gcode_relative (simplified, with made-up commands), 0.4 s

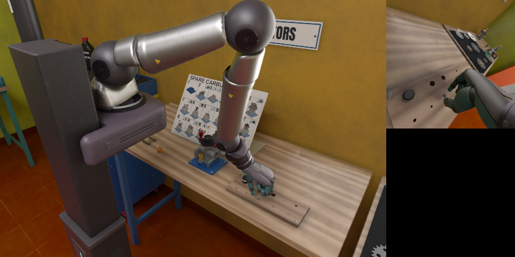R 320 -317 43, 0 0 -100, 50 -87 0, 8, tips 15 30 125, 15 63 125, 6 44 74, -10 40 66, -22 39 60. Base. Camera -316 -592 657, 66 58 -48, 65 -76 -2

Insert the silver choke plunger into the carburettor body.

G91 G1 X0.3 Y-0.1 Z-7.8 A-0.4 B0.3 C0.0 S8.3
